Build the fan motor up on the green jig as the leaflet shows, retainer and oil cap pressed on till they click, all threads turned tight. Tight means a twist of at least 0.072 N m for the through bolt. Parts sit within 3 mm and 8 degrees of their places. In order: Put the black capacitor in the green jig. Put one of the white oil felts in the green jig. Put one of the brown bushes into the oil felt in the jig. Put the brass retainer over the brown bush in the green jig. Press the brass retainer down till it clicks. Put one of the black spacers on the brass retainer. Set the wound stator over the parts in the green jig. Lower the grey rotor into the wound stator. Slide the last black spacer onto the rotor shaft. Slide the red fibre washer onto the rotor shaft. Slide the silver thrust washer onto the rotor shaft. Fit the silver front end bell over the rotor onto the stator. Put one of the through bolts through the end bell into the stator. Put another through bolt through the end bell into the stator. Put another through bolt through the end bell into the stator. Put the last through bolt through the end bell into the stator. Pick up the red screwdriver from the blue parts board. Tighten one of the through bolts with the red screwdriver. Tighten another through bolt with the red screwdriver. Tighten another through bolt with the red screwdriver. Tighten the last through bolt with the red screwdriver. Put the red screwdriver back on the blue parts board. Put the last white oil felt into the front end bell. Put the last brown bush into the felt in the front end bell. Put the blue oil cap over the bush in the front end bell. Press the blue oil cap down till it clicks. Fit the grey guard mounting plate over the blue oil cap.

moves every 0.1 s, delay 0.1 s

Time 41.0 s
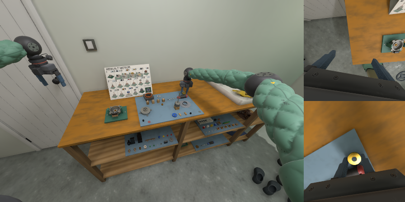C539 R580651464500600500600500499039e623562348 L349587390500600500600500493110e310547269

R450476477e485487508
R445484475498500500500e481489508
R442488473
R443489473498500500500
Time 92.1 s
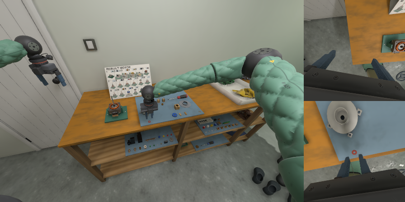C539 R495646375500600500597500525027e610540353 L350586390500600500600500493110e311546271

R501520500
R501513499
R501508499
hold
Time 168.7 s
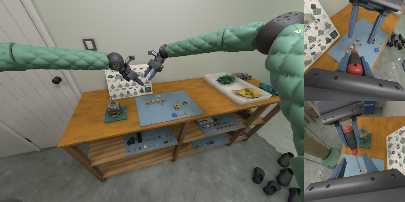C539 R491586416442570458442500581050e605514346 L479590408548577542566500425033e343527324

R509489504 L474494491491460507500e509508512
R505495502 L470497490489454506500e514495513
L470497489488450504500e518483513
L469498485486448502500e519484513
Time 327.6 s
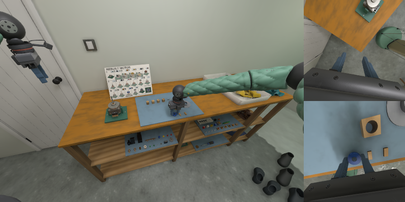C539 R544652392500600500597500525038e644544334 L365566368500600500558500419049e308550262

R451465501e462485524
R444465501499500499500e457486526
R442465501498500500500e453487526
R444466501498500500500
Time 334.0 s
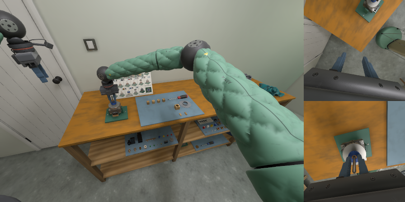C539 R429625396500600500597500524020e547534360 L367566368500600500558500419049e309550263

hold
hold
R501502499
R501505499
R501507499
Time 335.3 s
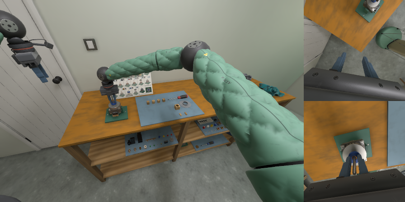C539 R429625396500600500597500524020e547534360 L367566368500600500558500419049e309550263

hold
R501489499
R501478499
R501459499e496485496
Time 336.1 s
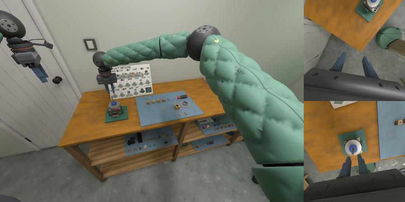C539 R432602396500600500597500524020e550522357 L367565368500600500558500419049e309550263

R556481511
R563501513e546505501
R562513512e543509501
R561519512e542514501
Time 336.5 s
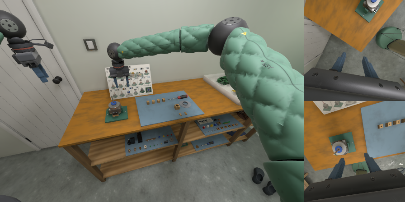C539 R454596401500600500597500524059e569517356 L367565368500600500558500419049e309549263

R562521511e543514499
R562521511
R562521512
R561521512
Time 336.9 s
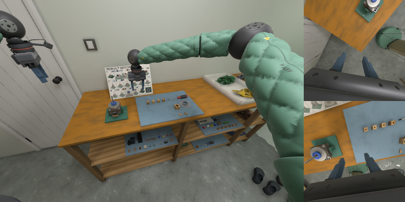C539 R478605407500600500597500524059e589520354 L366565368500600500558500419049e309550263

R562522512e539516493
R561521511e536515492
R560520511e535516491
R561521511e535517490
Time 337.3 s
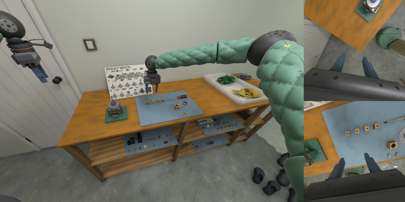C539 R503614412500600500597500524059e608526350 L366565368500600500558500419049e308550262

R562521512e533518490
R562521512e532519489
R561521512e529519489
R562521512e528518488
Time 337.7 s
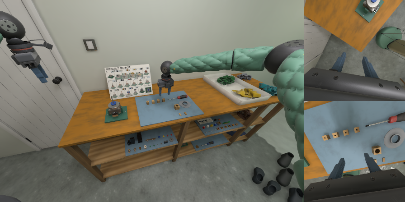C539 R528624417500600500597500525059e624532345 L366566368500600500558500419049e308550262

R561521512e526518488
R562522512e524518488
R560521511
R560521511
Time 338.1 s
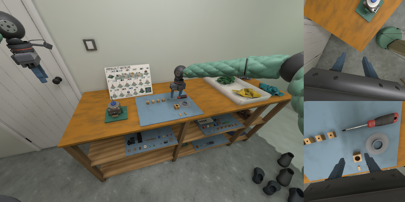C539 R553633423500600500597500525059e637537338 L365565368500600500558500419049e308550262

R555519510
R542514508
R529509505e503508499
R514503502
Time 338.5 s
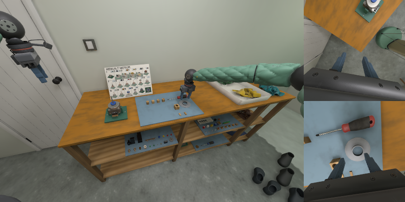C539 R572641427500600499597501525059e646544332 L365565368500600500558500419049e307550262

hold
hold
hold
R501507499
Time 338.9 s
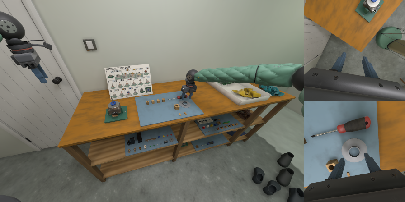C539 R575641427500600500597500524059e647544331 L365566368500600500558500419049e308551262

R501515499
R501523498
R500525499
R500523499
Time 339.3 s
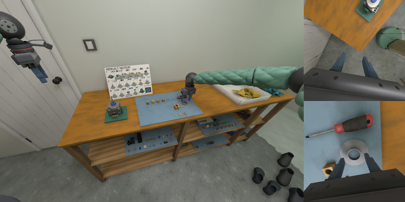C539 R575648427500600500597500524059e647547332 L365566368500600500558500419049e308550262

R501516499
R501506499
R501502498
hold
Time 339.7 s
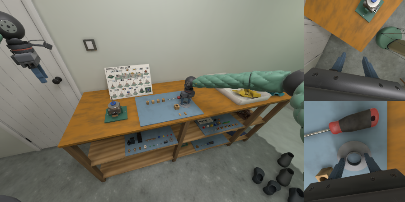C539 R575654427500600500597500524059e646551333 L365566368500600500558500419049e308550262

hold
R500499499500500500479
hold
hold
R501498499
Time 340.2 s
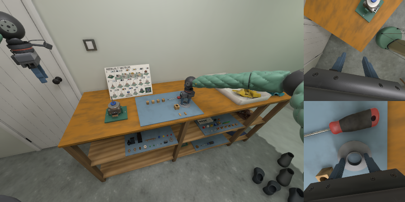C539 R575655427500600500597500524047e646551333 L365566368500600500558500419049e308550262

R501497499
R501490499
R498480498e495492503
R486466496e492484504
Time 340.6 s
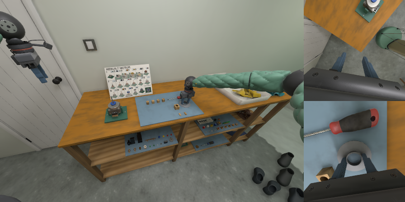C539 R575653427500600500597500524047e646550333 L365566368500600500558500419049e308550262

R473458493e487482508
R459459490e480483513
R450466488499500500500e473485518
R445473487498500500500e469489520
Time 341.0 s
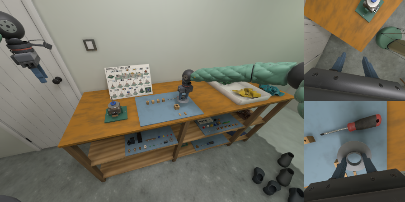C539 R564639425500600500597500524047e643542334 L365565368500600500558500419049e307551262

R442473488e467491521
R443475487498500500500e465492521
R444475486e462490521
R443475487499500500500e460489520
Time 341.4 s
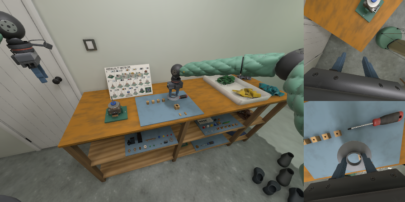C539 R541628420501600498597500524047e632536341 L365566368500600500558500419049e308550262

R443475486499500500500e458490520
R443475487e458492519
R444475487499500500500e456493518
R443475487e453494518 L502498499
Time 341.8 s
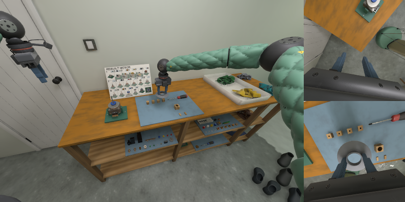C539 R517618415501600496597500524047e618529347 L366566368500600500558500419049e308550262

R443475487499500500500e452493516
R441474486e450492515
R442475485499500500500e450494513
R444474487499500500500e448495512
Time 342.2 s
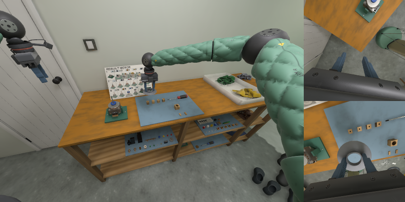C539 R493609410502600495597500524047e601524352 L366566368500600500558500419049e308550262

R443474487498500500500e446495510
R443475487e445497509
R443476486e445498507
R443474486499500500500e442498505
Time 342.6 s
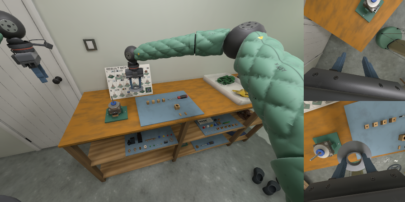C539 R469599405502600492597500524047e582520355 L366566368500600500558500419049e309550263

R443474486e441499503
R442477486499500500500e439501501
R443485487e439503499
R451505488
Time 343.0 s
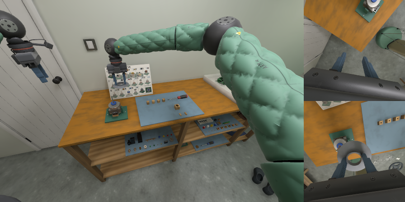C539 R445589400503600491597500524047e561517356 L366565368500600500558500419049e309550263

R463527491499500501500
R482542495
R495546498
R502542499e486527506
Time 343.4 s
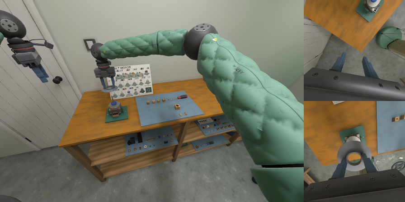C539 R430598397503599489597500524047e547523357 L367566368500600500558500419049e310550263

R501535498
R500531498
R500529498
R502527499
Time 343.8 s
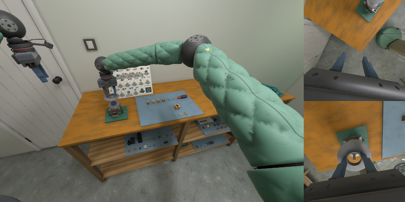C539 R429614396502599489597501524047e545530359 L367565368500600500558500419049e309550263

R502520499
R502511499
hold
hold
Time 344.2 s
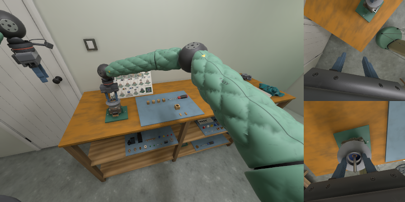C539 R429623396502599489597501524047e545536360 L367566368500600500558500419049e309550263

hold
hold
hold
R501501500
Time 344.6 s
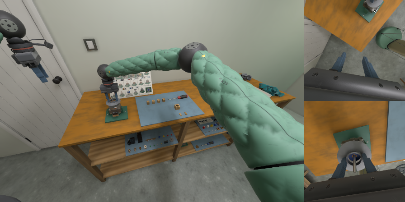C539 R429623396502599490597501524047e545536360 L367565368500600500558500419049e309550263

R501503500
R501504500
R501503499
R501501498
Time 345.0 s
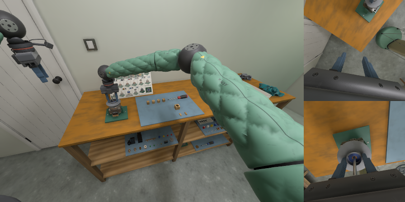C539 R429625397502599490597501524047e544537360 L367565368500600500558500419049e309550263

R502500496
R502500496
R502500497501500500500
R501499498504500500500
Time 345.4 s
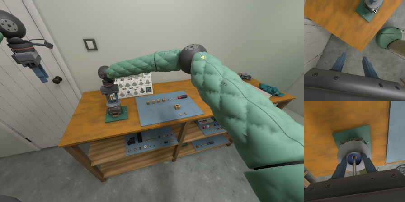C539 R429626396502599490597501524047e545537360 L367565368500600500558500419049e309550263

R501498498506499501500
R501499499507499502500
R501499500506500502500
hold
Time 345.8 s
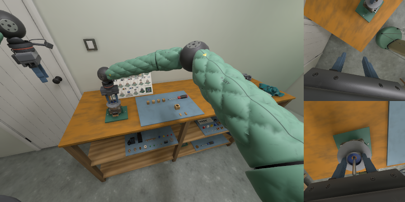C539 R429626396501600498597500525047e546535360 L367565368500600500558500419049e309550263

hold
hold
R501501499501500500500
R501504499
R501506499e490508500
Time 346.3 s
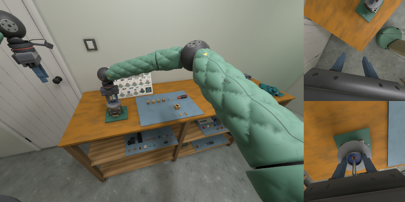C539 R429626396500600500597500525047e546534360 L367565368500600500558500419049e309550263

R501506499500500500510
R501502499
hold
hold
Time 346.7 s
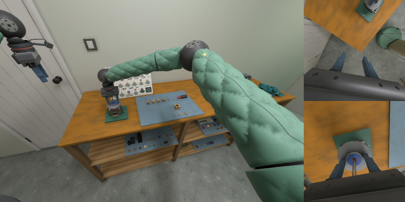C539 R429629396500600500597500525057e545534360 L367565368500600500558500419049e309550263

hold
hold
R501489499
R501478499
R503461499
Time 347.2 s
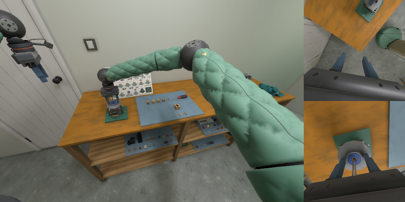C539 R429626396500600500597500525057e546534359 L367565368500600500558500419049e309550263

R507448500
R520444504e513477496
R535449508500500500533e525477496
R546459511e534483497
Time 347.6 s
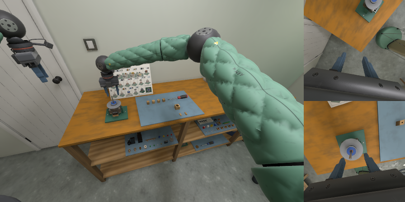C539 R435607398500600500597500525057e551524358 L367565368500600500558500419049e310550263

R549469511e535491498
R541479510e527495498
R526487506
R512493502
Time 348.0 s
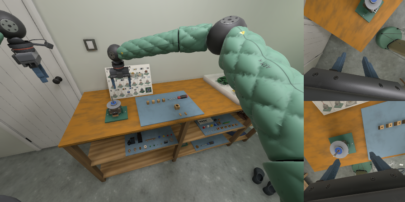C539 R451596402500600500597500525090e567516356 L366565368500600500558500419049e308550263

hold
hold
hold
hold
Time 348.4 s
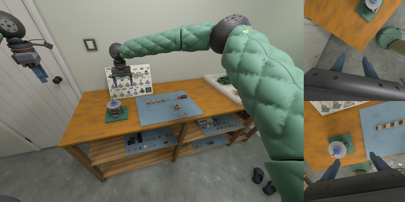C539 R453595403500600500597500525090e569516355 L366566368500600500558500419049e309550263

hold
R502499498
R502499498
hold
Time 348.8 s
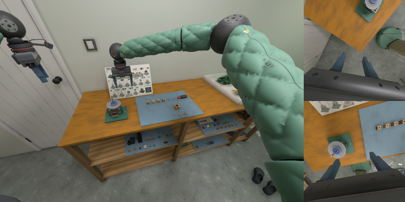C539 R453595402500600500597500525090e569515355 L366565368500600500558500419049e309550263

hold
hold
hold
hold
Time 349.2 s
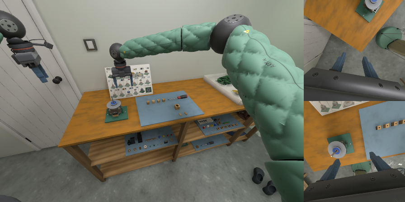C539 R453595403500600500597500525090e570515355 L366565368500600500558500419049e309550263

hold
hold
hold
hold
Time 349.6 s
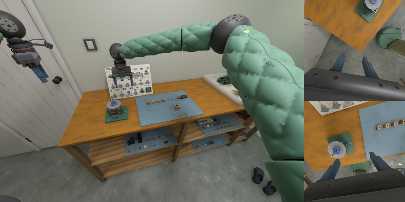C539 R453595403500600500597500525090e570516355 L366565368500600500558500419049e309550263

done
